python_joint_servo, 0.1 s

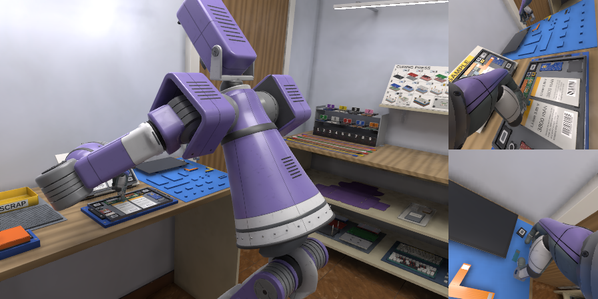R joints 77 45 -45 65 48 -55 24, 656 -370 830, 0 5 -100, 98 -18 0, 22, tips 17 21 106, 17 73 108, 6 43 74, -10 40 65. L joints 62 58 -52 119 56 -54 7, 451 151 832, 0 -1 -100, -71 71 -1, 0, tips 21 -44 80, 17 -48 124, 7 -43 74, -10 -40 66. Torso joints 414. Base. Camera -536 728 1316, 64 -72 -25, -74 -67 5
right.servo_j([1.344, 0.783, -0.786, 1.139, 0.844, -0.955, 0.416])
right.gripper.move(0.022)
right.move_thumb(0.017, 0.021, 0.106)
right.move_index(0.017, 0.073, 0.108)
right.move_middle(0.006, 0.043, 0.074)
right.move_ring(-0.010, 0.040, 0.065)
left.servo_j([1.076, 1.011, -0.913, 2.077, 0.985, -0.950, 0.130])
left.gripper.move(0.000)
left.move_thumb(0.021, -0.044, 0.080)
left.move_index(0.017, -0.048, 0.124)
left.move_middle(0.007, -0.043, 0.074)
left.move_ring(-0.010, -0.040, 0.066)
torso.move(0.414)
base.move(0.000, 0.000, 0.000)

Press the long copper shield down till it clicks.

right.move_thumb(0.016, 0.021, 0.106)
right.move_index(0.017, 0.073, 0.107)
right.move_ring(-0.010, 0.040, 0.066)
left.servo_j([1.079, 1.014, -0.911, 2.080, 0.991, -0.956, 0.129])
left.move_thumb(0.022, -0.044, 0.080)
left.move_index(0.016, -0.051, 0.125)
left.move_ring(-0.009, -0.041, 0.066)
